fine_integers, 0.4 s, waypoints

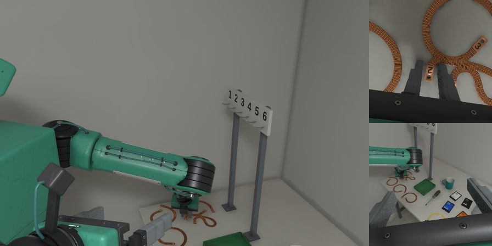R 486 -91 1391, 14 94 -30, 98 -8 21, 110. L 315 682 777, -7 38 -92, 99 15 -1, 23. Camera 690 -434 1708, -30 87 -39, 94 33 1
48613,-9150,139064,-14317,-15433,-12706,11000,31484,68157,77666,-18352,-21313,-3542,2299

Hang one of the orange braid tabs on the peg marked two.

48591,-9333,139045,-14308,-15433,-12724,11000,31487,68152,77000,-18363,-21299,-3566,2299
